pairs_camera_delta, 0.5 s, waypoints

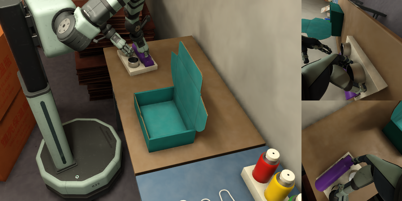R -43 -276 1395, -12 -14 98, 47 87 18, 81, tips 13 -11 103, 20 89 104, 5 90 106, -8 34 56. L -140 -271 1529, 41 36 84, -62 -57 55, 68, tips 12 1 104, 18 -80 105, 3 -79 106, -10 -80 102. Base. Camera 1673, 1 -71 -71

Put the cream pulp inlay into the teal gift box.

R: thumb thumb_x=+0 thumb_y=+1 thumb_z=+0 index index_x=+0 index_y=+0 index_z=+0 middle middle_x=+0 middle_y=+0 middle_z=+0 ring ring_x=+0 ring_y=+0 ring_z=-1 | L: position x=-4 y=-33 z=-38 grip=+4 thumb thumb_x=+0 thumb_y=+3 thumb_z=+0 index index_x=+0 index_y=-3 index_z=+0 middle middle_x=+0 middle_y=-3 middle_z=+0 ring ring_x=+0 ring_y=-3 ring_z=+0 | base forward=+0 left=+0 turn_left=+0.0
